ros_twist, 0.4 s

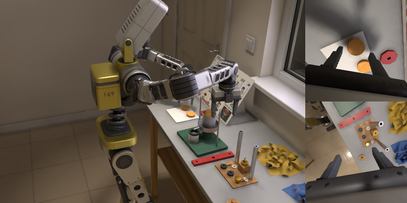R 370 -335 322, 0 0 -100, 98 -18 0, 80. L 454 249 60, 0 0 -100, 83 -56 0, 68. Base. Camera -305 -1435 1074, 27 83 -48, 95 -31 -1

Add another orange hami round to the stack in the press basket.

right_twist: {linear: {x: 0.000, y: 0.000, z: 0.000}, angular: {x: 0.00, y: 0.00, z: 0.00}}
right_gripper: {position: 0.080}
left_twist: {linear: {x: -0.001, y: 0.003, z: -0.013}, angular: {x: 0.00, y: 0.00, z: 0.02}}
left_gripper: {position: 0.065}
cmd_vel: {linear: {x: 0.000, y: 0.000}, angular: {z: 0.000}}
